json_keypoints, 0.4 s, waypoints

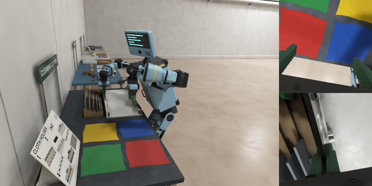R 475 -249 101, 0 0 -100, -100 -2 0, 5. L 329 500 311, 0 0 -100, 0 -100 0, 110. Base. Camera 547 1519 743, -24 -91 -34, -97 24 4
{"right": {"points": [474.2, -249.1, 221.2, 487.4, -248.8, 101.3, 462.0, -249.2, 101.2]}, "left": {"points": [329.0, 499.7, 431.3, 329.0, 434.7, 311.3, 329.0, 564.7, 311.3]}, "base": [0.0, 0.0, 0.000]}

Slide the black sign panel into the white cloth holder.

{"right": {"points": [474.3, -249.1, 216.5, 484.7, -248.9, 96.6, 464.7, -249.2, 96.5]}, "left": {"points": [328.9, 499.7, 431.3, 328.9, 434.7, 311.3, 328.9, 564.7, 311.3]}, "base": [-0.1, 0.0, 0.000]}
